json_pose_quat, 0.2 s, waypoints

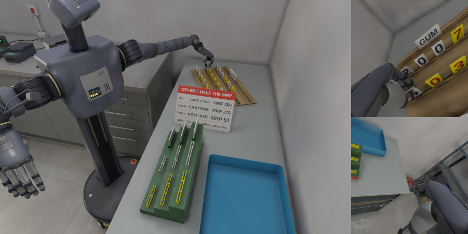R 369 -359 1155, 0 0 -100, 98 -17 0, 96, tips 15 -12 123, 21 106 124, 4 106 125, -13 107 122, -28 104 102. L 106 854 909, 1 1 -100, -61 -79 -1, 0, tips 15 -41 124, 24 -55 126, 6 -55 125, -10 -40 64, -21 -39 58. Base. Camera 884 -344 1641, -51 55 -66, 74 67 -1
{"right": {"position": [0.369, -0.359, 1.155], "rotation": [0.001, 0.766, 0.642, 0.000], "gripper": 0.096, "thumb": [0.015, -0.012, 0.123], "index": [0.021, 0.106, 0.124], "middle": [0.004, 0.106, 0.125], "ring": [-0.013, 0.107, 0.122], "little": [-0.028, 0.104, 0.102]}, "left": {"position": [0.106, 0.854, 0.909], "rotation": [0.007, -0.947, 0.322, -0.002], "gripper": 0.000, "thumb": [0.015, -0.041, 0.124], "index": [0.024, -0.055, 0.126], "middle": [0.006, -0.055, 0.125], "ring": [-0.010, -0.040, 0.064], "little": [-0.021, -0.039, 0.058]}, "base": [0.000, 0.000, 0.000]}

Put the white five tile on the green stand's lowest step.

{"left": {"position": [0.107, 0.853, 0.941], "thumb": [0.017, -0.056, 0.119], "index": [0.022, -0.048, 0.123], "middle": [0.006, -0.048, 0.122], "ring": [-0.010, -0.040, 0.061], "little": [-0.020, -0.040, 0.055]}}
